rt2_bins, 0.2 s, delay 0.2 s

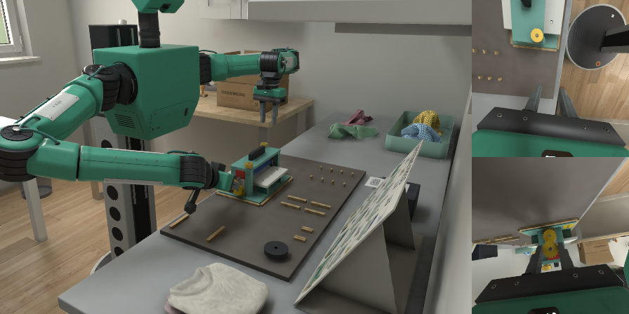R 482 -166 87, 0 87 -50, -100 1 1, 31. L 422 196 185, -1 0 -100, -100 8 1, 36. Base. Camera 998 -1008 546, -48 80 -36, 86 51 1

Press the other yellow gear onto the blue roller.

0 129 132 128 128 128 128 255 128 128 128 128 128 128 171 128 128 128
